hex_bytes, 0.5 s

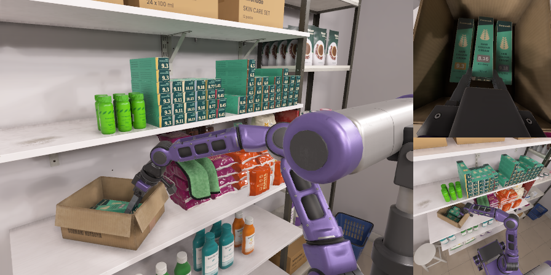R -259 455 754, -52 85 12, 23 1 97, 43. Camera 1575, 0 26 96, 100 1 0

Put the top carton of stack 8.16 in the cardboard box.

6D97FB90E8044D77FB96C
